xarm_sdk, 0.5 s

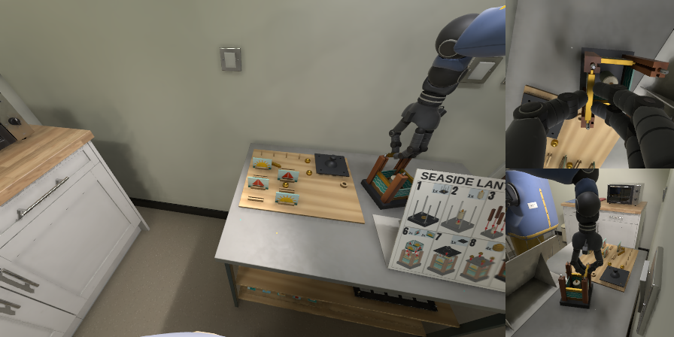R 833 -298 175, -6 1 -100, -89 -46 5, 4, tips 0 -14 176, 15 13 177, -15 12 178. Base. Camera 135 21 611, 70 24 -68, 32 -95 0
arm.set_servo_cartesian([833.0, -297.7, 175.4, 177.2, 2.1, -62.6])
arm.set_gripper_position(23)
arm.move_thumb(0.0, -13.9, 175.7)
arm.move_index(15.2, 13.1, 177.4)
arm.move_middle(-15.2, 12.3, 177.6)
base.move(0.0, 0.0, 0.0)

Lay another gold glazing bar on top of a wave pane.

arm.set_servo_cartesian([831.6, -297.2, 172.1, 177.4, 0.4, -62.5])
arm.set_gripper_position(0)
arm.move_thumb(0.0, 3.8, 167.5)
arm.move_index(15.2, -0.9, 171.4)
arm.move_middle(-15.2, -0.6, 172.2)
base.move(0.1, 0.0, 0.0)
